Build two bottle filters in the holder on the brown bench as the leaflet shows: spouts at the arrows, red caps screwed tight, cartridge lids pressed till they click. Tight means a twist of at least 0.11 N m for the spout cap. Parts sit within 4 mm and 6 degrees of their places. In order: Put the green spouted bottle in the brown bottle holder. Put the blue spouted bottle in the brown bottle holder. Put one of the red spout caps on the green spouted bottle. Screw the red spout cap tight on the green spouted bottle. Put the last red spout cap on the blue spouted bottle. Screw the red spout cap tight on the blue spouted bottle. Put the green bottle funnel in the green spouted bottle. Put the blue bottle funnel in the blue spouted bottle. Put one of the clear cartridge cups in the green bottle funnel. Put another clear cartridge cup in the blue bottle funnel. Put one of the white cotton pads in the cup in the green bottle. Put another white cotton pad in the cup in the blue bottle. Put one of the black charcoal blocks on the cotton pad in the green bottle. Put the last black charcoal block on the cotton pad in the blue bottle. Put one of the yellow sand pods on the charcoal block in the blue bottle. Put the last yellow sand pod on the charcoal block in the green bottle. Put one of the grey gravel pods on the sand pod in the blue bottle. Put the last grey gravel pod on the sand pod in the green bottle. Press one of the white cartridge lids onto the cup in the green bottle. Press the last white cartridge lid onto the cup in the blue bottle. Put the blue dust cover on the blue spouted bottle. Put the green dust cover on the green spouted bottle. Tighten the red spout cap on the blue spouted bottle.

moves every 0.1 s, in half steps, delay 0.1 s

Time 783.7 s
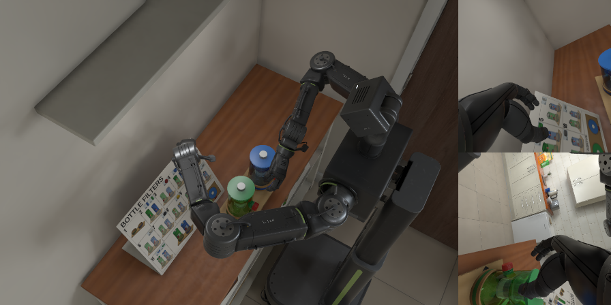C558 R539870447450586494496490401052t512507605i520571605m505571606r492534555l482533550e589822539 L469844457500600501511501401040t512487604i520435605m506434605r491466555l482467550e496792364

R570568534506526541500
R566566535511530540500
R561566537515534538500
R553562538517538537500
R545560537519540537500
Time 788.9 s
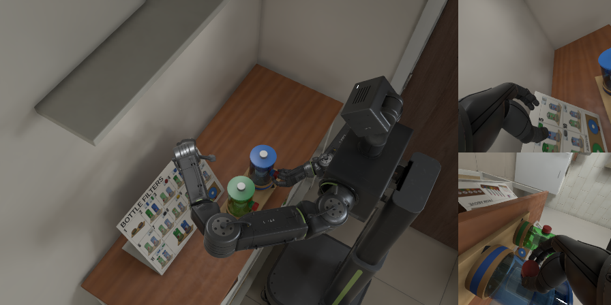C558 R548897468423543548447500415028t512517605i520558606m505558606r492535552l482533547e639860524 L469844457500600501511501401040t512487604i520435605m506434605r491466555l482467550e496792364

Rt500499500i500501500m500501500l500500499
Ri500502500
Rt500498500i500503500m500502500
Rt500497500i500503500m500503500
Rt500494500i500506500m500507500r500500501l500500501
Rt500492500i500509500m500510500r500500502
Rt500495500i500507500l501499502
Rm500504499l501499502
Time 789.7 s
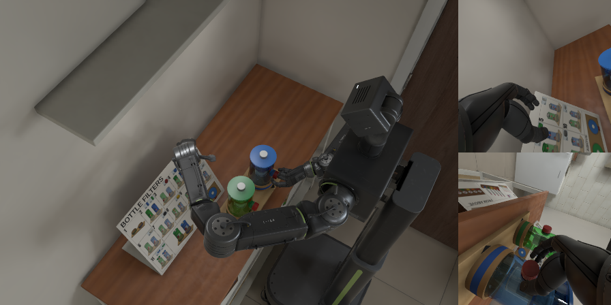C558 R548897468423543548447500415045t512510605i520567606m505567606r492534553l482533547e639860524 L469844457500600501511501401040t512487604i520435605m506434605r491466555l482467550e496792364

Rr500500502l500500501
Rl500500501
R504498499
R518490490r500499501l500500501
R533482478
R549472468
R558468464e527498494
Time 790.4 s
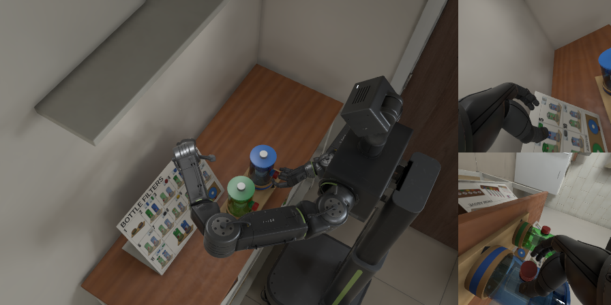C558 R550896467423543548447500415048t512509605i520569606m505570605r492534555l482533550e640859523 L469844457500600501511501401040t512487604i520435605m506434605r491466555l482467550e496792364

R555470467e525498493
R546476474
R529484484
hold
hold
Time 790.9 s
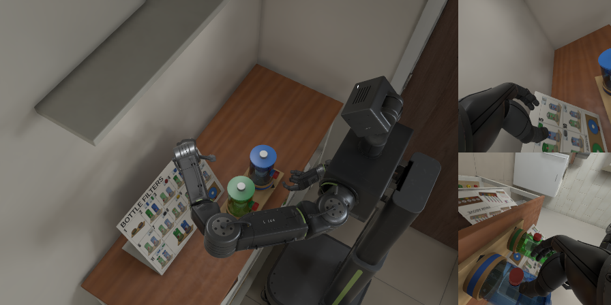C558 R559891462423543548447500415048t512509605i520569606m505570605r492533555l482533550e645859522 L469844457500600501511501401040t512487604i520435605m506434605r491466555l482467550e496792364

hold
hold
hold
hold
hold
